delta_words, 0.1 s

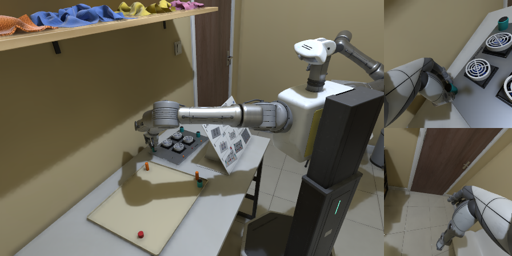R 782 457 1490, 0 100 0, -46 0 89, 104, tips 9 -10 133, 25 112 135, 7 113 135, -11 113 131. L -264 778 1161, 0 100 0, 57 0 -82, 20, tips 15 -32 134, 26 -68 135, 7 -68 135, -11 -47 60. Base. Camera 819, -2 49 87, 100 5 0

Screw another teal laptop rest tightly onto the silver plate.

R right 0 tipaway 0 L right 0 tipaway 0 open 1t500500500i500499500m499500500r500500500 B500500500
